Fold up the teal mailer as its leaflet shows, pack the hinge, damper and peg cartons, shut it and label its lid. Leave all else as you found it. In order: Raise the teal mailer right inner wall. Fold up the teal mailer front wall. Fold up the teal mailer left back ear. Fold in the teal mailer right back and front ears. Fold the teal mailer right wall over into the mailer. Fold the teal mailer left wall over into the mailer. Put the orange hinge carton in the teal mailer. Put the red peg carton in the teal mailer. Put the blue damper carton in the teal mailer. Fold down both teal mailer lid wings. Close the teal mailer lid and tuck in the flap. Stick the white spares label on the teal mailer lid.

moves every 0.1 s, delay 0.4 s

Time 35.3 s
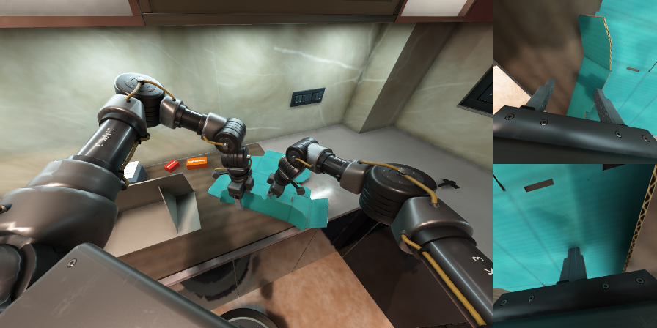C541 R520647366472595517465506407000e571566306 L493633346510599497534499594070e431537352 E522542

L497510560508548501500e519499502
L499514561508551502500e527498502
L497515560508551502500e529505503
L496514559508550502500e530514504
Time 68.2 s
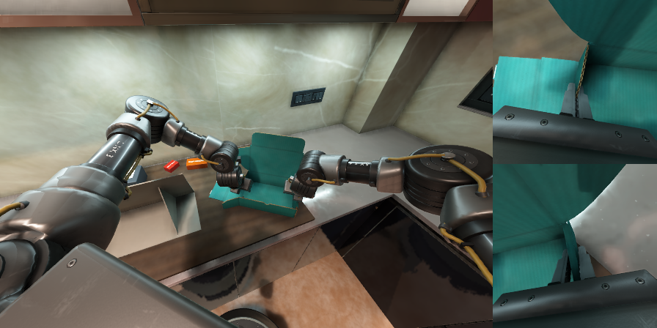C542 R550644365515585551597498476015e585553303 L492645374519584551594500465002e428551351 E522542

R503502500499501494500
R503503500
R503503500500501497495
hold
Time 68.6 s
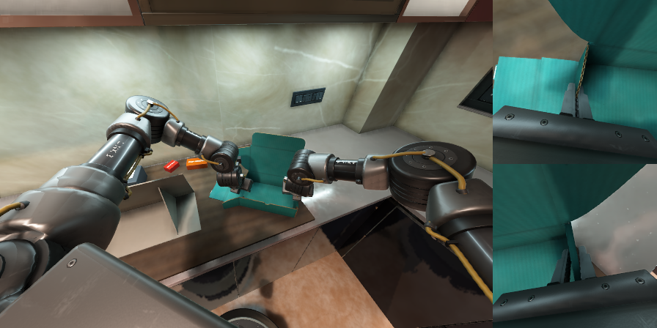C542 R551644366525584549596485478017e578553305 L492645374519584551594500465002e428551351 E522542

hold
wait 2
R503507501
R504511501
R504515501500501498500
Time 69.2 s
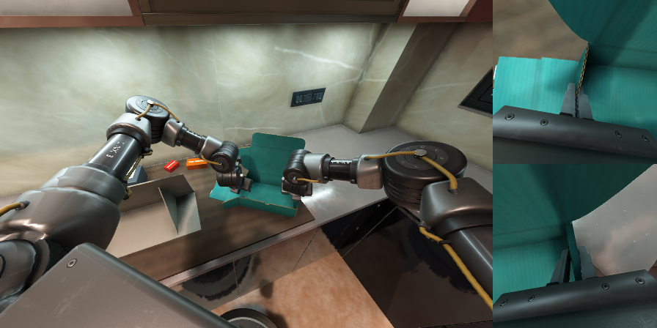C542 R551644366527583548596482478018e576553305 L493645375519584551594500465002e428551352 E522542

R504518501500501500500
R504521500500501501500
R504523500501500501500
R504523500503500501500
R504522501504499500500
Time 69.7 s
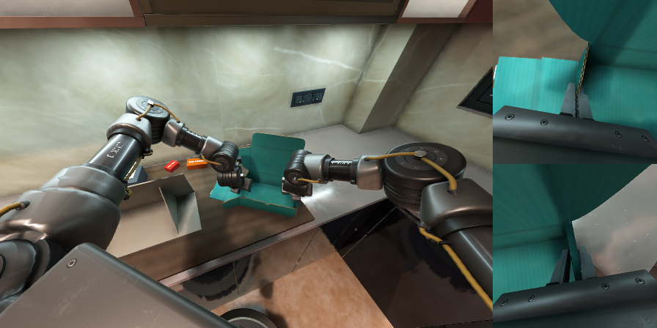C541 R551644366526584548596483477018e577554306 L493645375519584551594500465002e429551352 E522542

hold
R505519502505498499500
R504515503506498501500
R504511504507498503500
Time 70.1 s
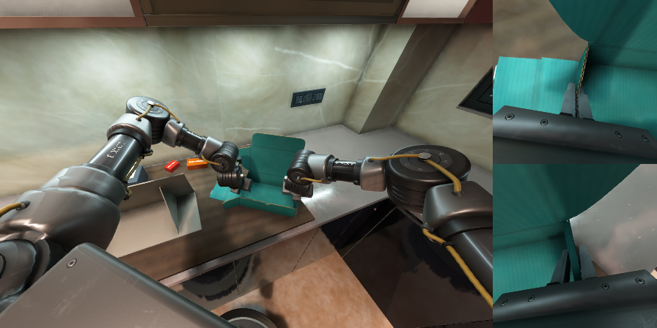C541 R551646366523586546596487476017e579555305 L493645375519584551594500465002e429551352 E522542

R504510504507498502500
hold
R504510504506497499496
R504510504506497498509
